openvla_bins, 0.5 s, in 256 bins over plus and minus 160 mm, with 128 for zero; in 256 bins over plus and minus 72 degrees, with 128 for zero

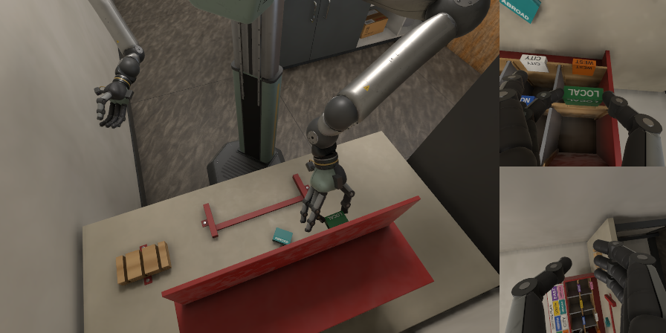R -507 -163 924, -20 91 -36, 5 38 93, 30, tips 0 -24 144, 23 23 146, 0 23 147, -23 23 147. L 228 127 724, 23 90 38, 94 -31 17, 51, tips 0 36 145, 23 -79 145, 0 -33 147, -23 -87 141. Base. Camera 858, -2 -53 -85

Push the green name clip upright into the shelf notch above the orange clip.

128 128 128 128 128 128 61 128 128 128 128 128 128 128 128 128 128 128 128 135 141 120 123 134 135 73 128 128 128 128 128 128 128 128 128 128 128 128 128 128 128
